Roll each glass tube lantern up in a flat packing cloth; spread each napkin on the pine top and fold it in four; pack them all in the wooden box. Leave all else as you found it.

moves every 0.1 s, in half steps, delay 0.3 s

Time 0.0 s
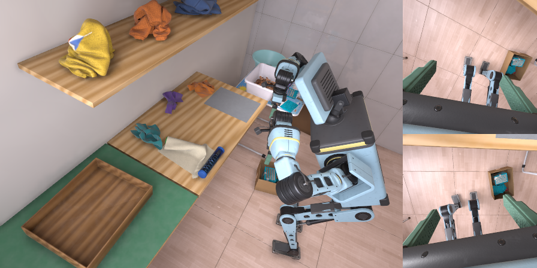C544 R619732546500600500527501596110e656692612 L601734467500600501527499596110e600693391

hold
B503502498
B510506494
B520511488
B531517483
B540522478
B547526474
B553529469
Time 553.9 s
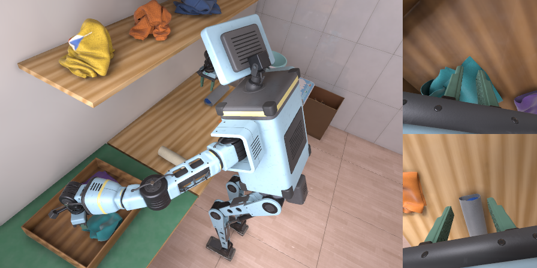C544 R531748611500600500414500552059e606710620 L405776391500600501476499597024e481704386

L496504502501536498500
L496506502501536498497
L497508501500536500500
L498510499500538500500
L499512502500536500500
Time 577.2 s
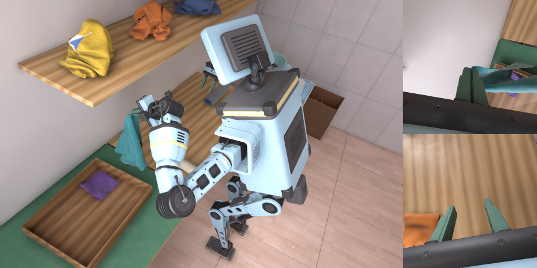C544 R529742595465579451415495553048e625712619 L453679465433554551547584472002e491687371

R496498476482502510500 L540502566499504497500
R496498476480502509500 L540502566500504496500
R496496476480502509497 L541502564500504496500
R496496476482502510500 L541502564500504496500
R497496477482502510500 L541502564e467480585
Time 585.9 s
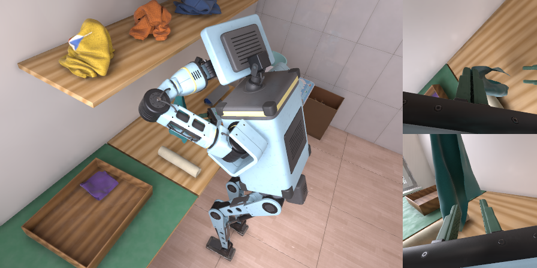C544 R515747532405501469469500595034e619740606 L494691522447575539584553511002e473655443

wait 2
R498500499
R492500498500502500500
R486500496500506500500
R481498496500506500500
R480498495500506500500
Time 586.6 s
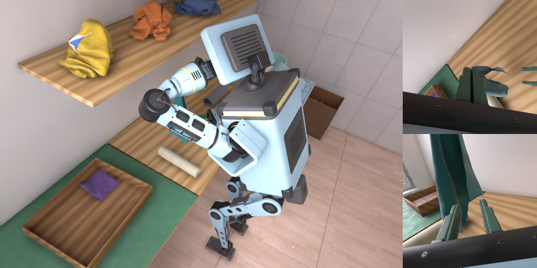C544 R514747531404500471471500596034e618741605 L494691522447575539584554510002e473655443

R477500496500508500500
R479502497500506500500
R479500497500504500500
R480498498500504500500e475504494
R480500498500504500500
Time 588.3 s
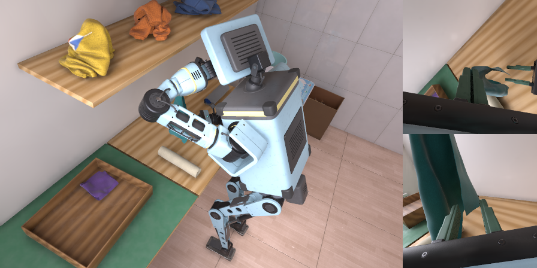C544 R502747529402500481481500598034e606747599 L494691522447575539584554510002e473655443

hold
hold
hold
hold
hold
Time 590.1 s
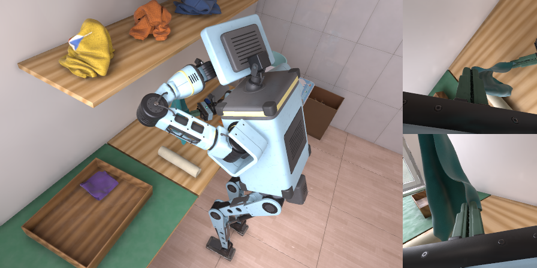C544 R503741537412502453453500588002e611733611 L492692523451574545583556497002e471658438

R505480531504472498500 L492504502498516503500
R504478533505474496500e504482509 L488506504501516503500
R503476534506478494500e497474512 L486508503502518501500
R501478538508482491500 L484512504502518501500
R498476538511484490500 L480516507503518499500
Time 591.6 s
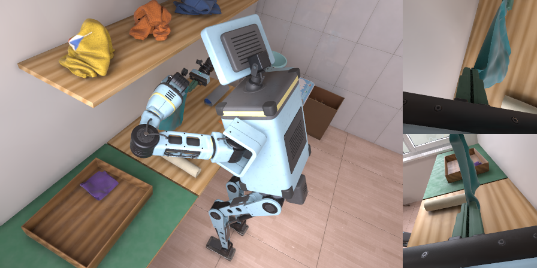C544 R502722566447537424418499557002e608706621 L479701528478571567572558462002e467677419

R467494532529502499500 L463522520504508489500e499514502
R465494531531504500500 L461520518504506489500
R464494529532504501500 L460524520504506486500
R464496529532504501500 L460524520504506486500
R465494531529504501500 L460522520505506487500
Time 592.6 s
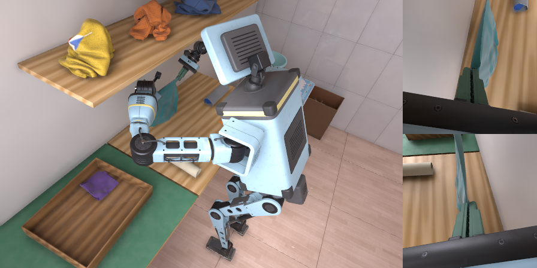C544 R485718583447572455419472552002e591691620 L458712539505566575576546455002e466690421

R485496514515502502500 L481510508501502494500
R490498508509502501500 L488506504500500496500
R497498505504500500500
L497500501
hold
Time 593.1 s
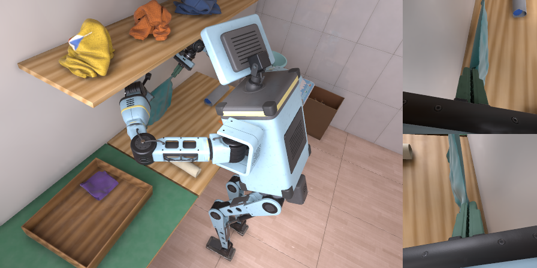C544 R479717589445578470421463548002e585686618 L451716542513563577578541453002e465695427

hold
hold
hold
hold
hold
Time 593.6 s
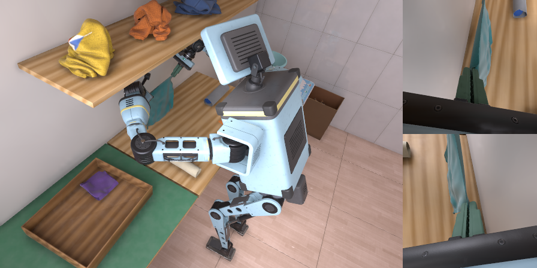C544 R479717589446579471420462547002e584686618 L451716543513563577579541453002e465696427

hold
hold
hold
hold
hold
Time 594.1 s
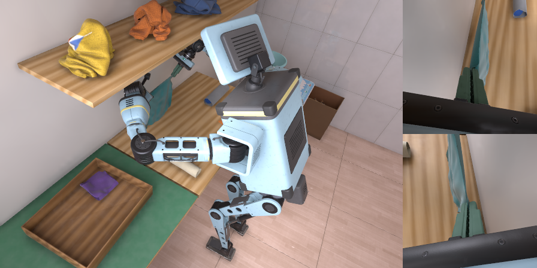C544 R479717589446579471420462547002e584686618 L451716543513563577579541453002e465696427

hold
hold
hold
hold
hold
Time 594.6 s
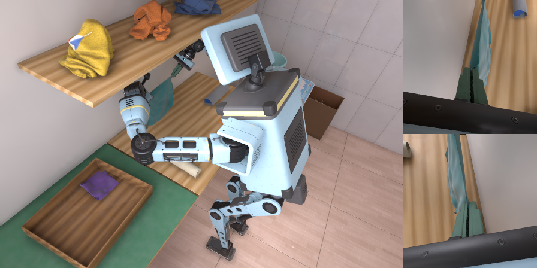C544 R479717589446579471420462547002e584686618 L451716543513563577579541453002e465696427

hold
hold
hold
R502504501 L501504498
R503510499 L504510498
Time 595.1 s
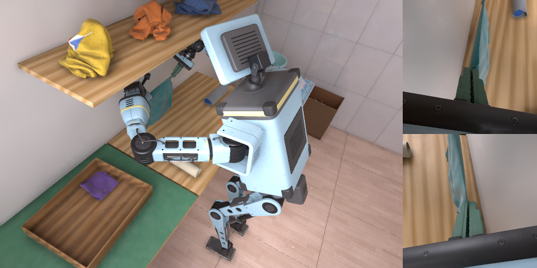C544 R479717589445579471420462547002e584686618 L451716543513563577579541453002e465696427

R507520497501502498500 L506518494
R510528495504502498500 L509526493
R514534492504502498500 L514532492e501506487
R520538491 L519536488498500499500
R524540487502502497500 L524536484496500500500
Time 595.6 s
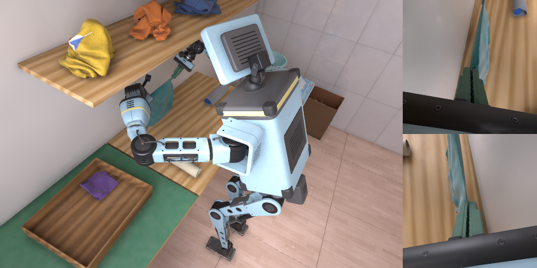C544 R480720588446579472421463548002e585687618 L452719542513563577579541453002e466697427

R528538484 L526538483
R529538483502500497500e516502505 L530538481496498500500
R532538482503500495500 L533538480494498499500
R534536483503502495500 L533538480491498499500
R535538481 L533540480
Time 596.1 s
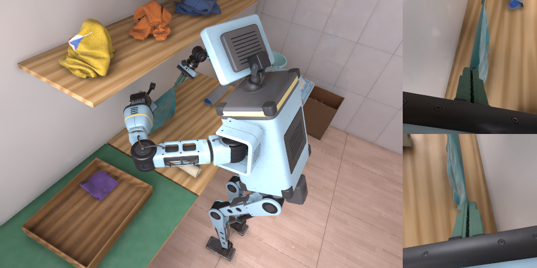C544 R486730585447581475420463548002e589690620 L458729538513565575579540453002e466700422

R533538480500502496500 L533536480494498499500
R533538480501502494500 L534538478494498499500
R532538482 L534538478493498500500
R534540483502500497500 L533538480493498500500e503502488
R535538481502500497500 L535538481494498499500e503502488
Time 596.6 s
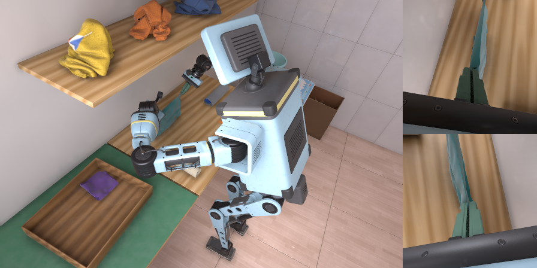C544 R495742579451584477419466549002e594692621 L468740533512569571580536452002e468703416

R533536480503502495500 L533536480494498499500
R533538480 L534538478491500499500
R535538481502502497500 L534540478491500499500
R534538483501500494500 L534538478491502499500
R535536481501500494500e509510501 L534538478491504499500
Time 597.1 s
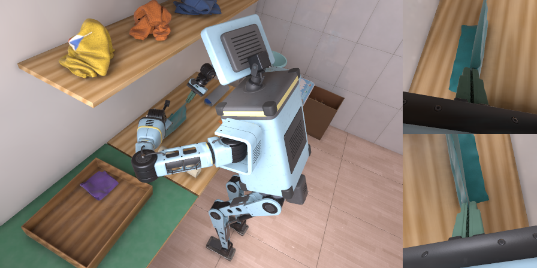C544 R503751574453586479419468549002e597695621 L476750528511573568581533452002e468704413

R535536481501502494500e507510500 L536538479488506500500
R535536481501502494500e507512500 L536536479488508500500
R535538481e505512499 L536536479488508500500
R536538479501500494500 L535538477487508502500
R536536479501502494500 L537536478487508502500
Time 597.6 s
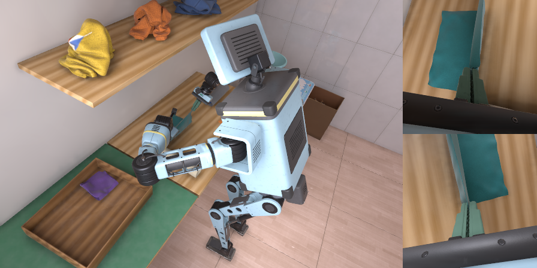C544 R513761569457588481418471549002e600699622 L485760522513578561579528446002e469707412

R533534480501502494500 L534536478488508500500
R535536481501500494500 L534536478488508500500
R535538481501500494500 L536536479488508500500
R535538481501502494500 L536536479487508502500
R535536481e513536494 L534536478487508502500e499508513
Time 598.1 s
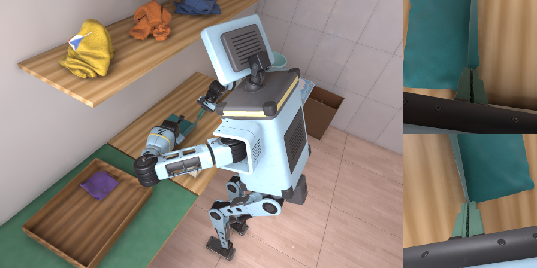C544 R522771563462591482417475550002e601703621 L495770516517584551575522438002e470710413

R531532484502500497500e517542491 L531534479488506500500e499506513
R527526486503500495500e515538490 L526526483491506499500
R518518490e511528493 L519518488493506500500
R513514494499502497500e510520495 L512514491
hold
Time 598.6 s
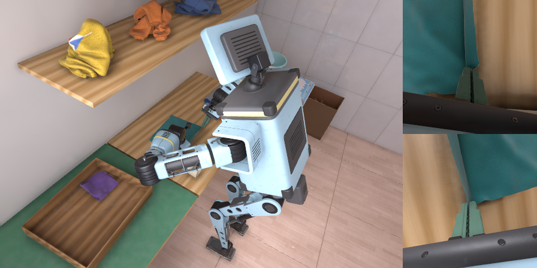C544 R531781558466592483416478550002e604712620 L504780511520589541570516431002e470713416

L501502498
hold
hold
hold
hold
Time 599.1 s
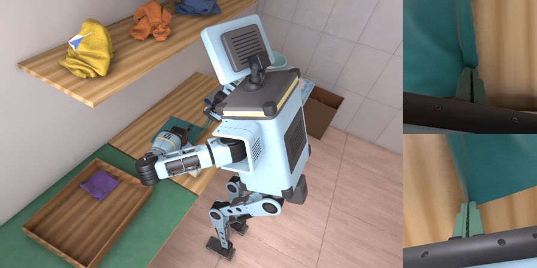C544 R533783557467593483416479551002e606716618 L506782510520590538569515429002e470714417

R496498502 L497498501498498499500
R492494505501498498500e497504498 L493494503497494498500
R486488508502498497500e493510496 L487488506498488496500
R480484509503498495500e486504496 L481484508496482495500
R475478511501498494500 L478480510497478493500
R471474513501498494500 L475476511495476492500
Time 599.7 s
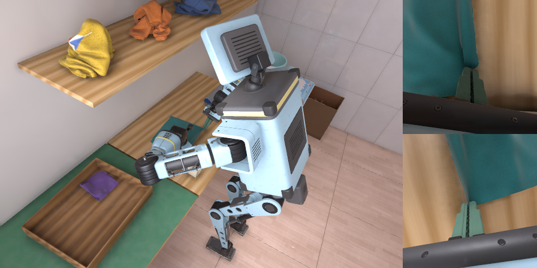C544 R532783557468593484416480550002e605716618 L506781510520590538570513430002e470714418

R471476513502498492500 L475478511495474492500
R468474514502498492500 L474476512495474492500
R468474514502498492500 L474476512495474492500
R471474513504498493500 L473474514495474492500
R470474515504500493500 L474474512495474492500
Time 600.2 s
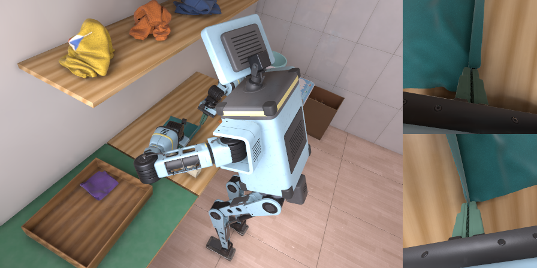C544 R525777560473595485414484548002e599715618 L500776513518590539584506446002e470712418

R468474514501500494500 L475476511498476492500
R469474512501498494500 L474476512498474492500
R469474512502498492500e467480497 L474476512495474492500
R469478512502498492500e466482494 L474478512494474494500
R471484513501498494500e469484493 L474486512492474493500
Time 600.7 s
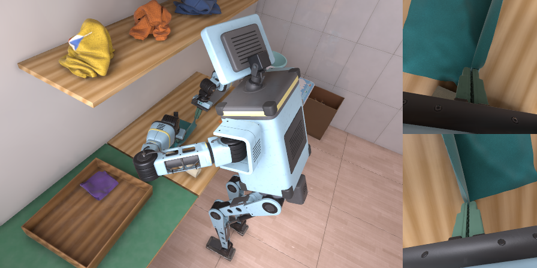C544 R517770564480597486413488547002e591712617 L493769516516590540594498467002e469710419

R471494513503498495500e473492491 L473494514492472493500
R471504513503498495500 L473502514491472492500
R471512513503498495500 L470510515490472494500
R472518511503498495500 L471518513488470493500
R472520511502498497500 L473520514488470493500
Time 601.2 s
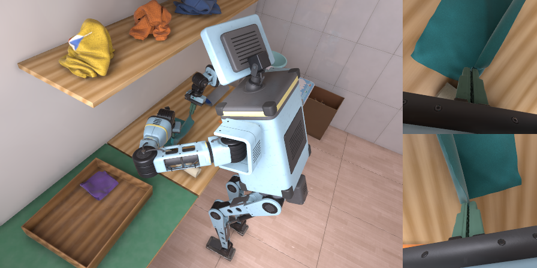C544 R509765568486598488411493545002e582708615 L486765519513592538599490492002e468708422

R472520511502498497500 L471520513488470493500
R474520512502498497500 L471520513487470495500e498498531
R472520511502496497500 L471520513487470495500
R472520511503496495500 L472518516488470493500
R472518511 L473518514488472493500
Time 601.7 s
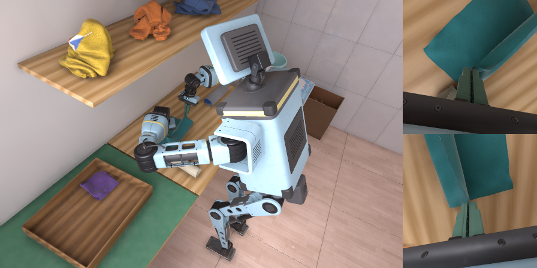C544 R501769571491599490410496543002e575709611 L478769523510595531596483521002e468709430

R476518509502500497500 L475518511488474493500
R480516509502498497500 L479514511490478497500
R486510508 L486510508494484499500
R491506504 L491506504497490498500
hold
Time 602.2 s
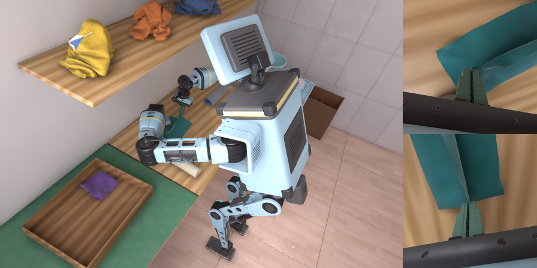C544 R494775574495600491409499541002e568711607 L470774527509597522586481548002e468710439

L499500502498498499500
R500500500
hold
hold
R497502501501500498500 L497502501500496500500
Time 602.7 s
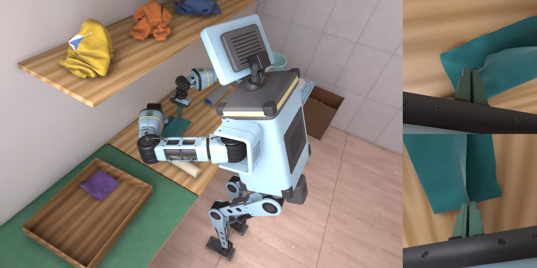C544 R492776575496600492409500541002e566712605 L468775528509598519581481556002e469711442

R493504503 L495504501497490501500
R490508505501498498500 L489510503493482500500
R487510506501498498500 L485512505491476499500
R484512507502498497500 L484514507491472499500
R484514507 L483514506491470499500
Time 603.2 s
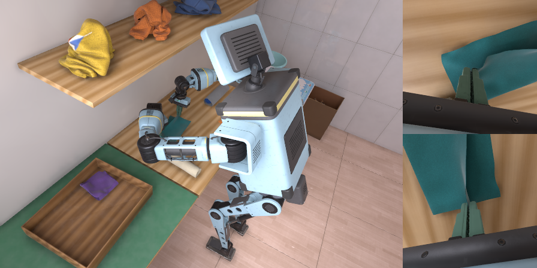C544 R491777575497600493409500540002e566712604 L467776529508598518578482560002e469711442

R484514507504498498500 L484514507490472501500e504498528
R486514508 L485514505490474501500e504496528
R487514506501500498500 L490514505493478500500
R487514506501500498500 L491514504493482500500
R488514504502500497500 L492514502493486503500
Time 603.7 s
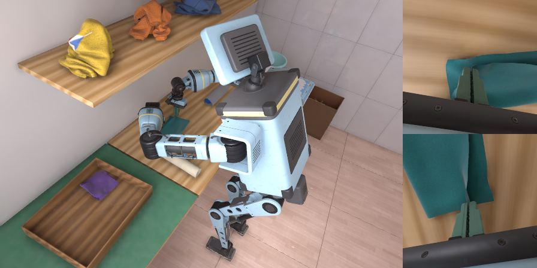C544 R487781578499600495408502539002e561713600 L463780531505599510558489581002e470711450

R491512504 L492512502495488504500
R493510503 L496510502497490501500
R496510502 L497506501497494501500
R499510502 L497504501
hold
